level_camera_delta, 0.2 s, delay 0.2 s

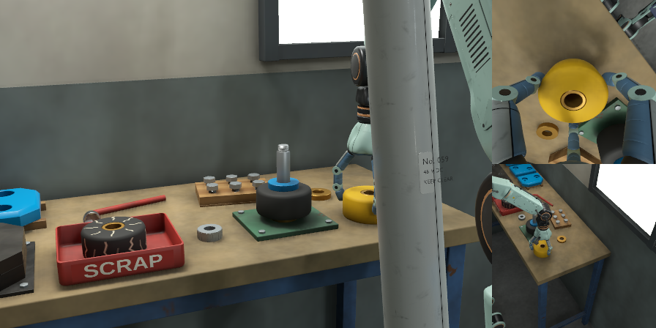R 232 339 1020, 0 100 -1, -86 -1 -50, 96, tips 0 -57 147, 48 27 146, -49 27 147. Base. Camera 377, -1 25 97, 100 2 0

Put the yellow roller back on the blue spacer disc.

R500478501500500500485t500522498i465481492m535482492 B500500500
